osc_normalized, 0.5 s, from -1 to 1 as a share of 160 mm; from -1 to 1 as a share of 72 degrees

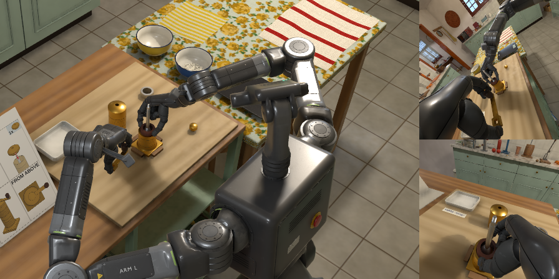R 509 -105 92, 1 46 -89, 100 0 1, 23, tips 15 20 124, 16 73 125, 6 43 71, -10 40 63, -21 39 57. L 404 137 240, 6 -20 -98, -29 93 -21, 68, tips 14 -6 124, 24 -94 125, 6 -85 125, -10 -43 56, -22 -42 51. Base. Camera -418 1008 1571, 37 -58 -72, -78 -61 9

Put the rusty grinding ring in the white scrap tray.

[-0.001, -0.001, 0.220, 0.000, 0.000, 0.000, 0.84, 0.000, 0.008, -0.001, -0.002, -0.007, 0.001, 0.001, 0.001, -0.030, 0.001, -0.001, -0.022, -0.003, 0.003, -0.018, 0.000, 0.000, 0.000, 0.000, 0.000, 0.000, -0.11, 0.008, 0.003, 0.005, 0.000, 0.000, 0.000, 0.000, 0.000, 0.000, 0.000, 0.000, 0.000, 0.000, 0.000, 0.000, 0.000, 0.000, 0.000]
